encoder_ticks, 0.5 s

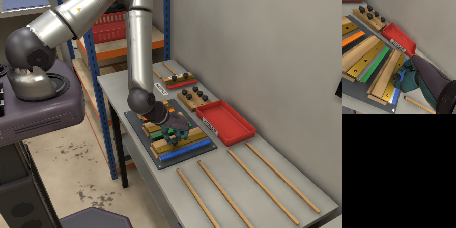R joints -11 66 -40 129 142 60 -141, 405 -116 907, 0 0 -100, 100 0 0, 11, tips 15 28 125, 15 64 126, 7 45 69, -10 42 62, -21 41 56. Torso joints 837. Base. Camera 76 -731 1552, 36 71 -61, 89 -46 0
1924,2800,1596,3520,3666,2735,446,11,15,28,125,15,64,126,7,45,69,-10,42,62,-21,41,56,837,0,0,2048

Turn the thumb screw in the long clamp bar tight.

1923,2799,1596,3521,3666,2734,446,13,1,29,124,28,64,126,7,45,68,-10,42,62,-21,41,56,837,0,0,2048
